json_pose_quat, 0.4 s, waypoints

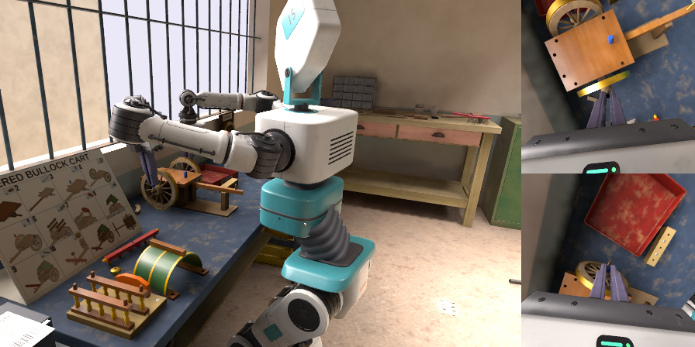R 565 -33 915, 1 0 -100, -88 -48 -1, 10. L 510 191 921, 1 -21 -98, -100 2 -1, 10. Base. Camera -435 970 1334, 52 -80 -31, -83 -56 4
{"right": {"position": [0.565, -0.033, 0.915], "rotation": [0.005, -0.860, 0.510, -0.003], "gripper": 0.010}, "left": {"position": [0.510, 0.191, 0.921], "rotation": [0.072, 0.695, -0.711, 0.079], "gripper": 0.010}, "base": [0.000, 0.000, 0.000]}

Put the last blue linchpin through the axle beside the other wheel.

{"right": {"position": [0.565, -0.033, 0.899], "rotation": [0.002, -0.860, 0.510, 0.000], "gripper": 0.000}, "left": {"position": [0.510, 0.191, 0.900], "rotation": [0.077, 0.695, -0.711, 0.079], "gripper": 0.000}}
